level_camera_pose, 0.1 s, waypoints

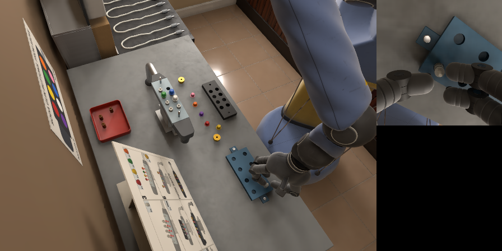R 290 740 236, -6 100 4, -83 -7 55, 11, tips 0 -18 159, 15 16 161, -15 16 160. Base. Camera 769, 5 86 50, 100 -6 0
R572685309494600504417493555011t500500500i500500500m500500500 B500500500

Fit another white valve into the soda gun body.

R573686309494600503417493555011
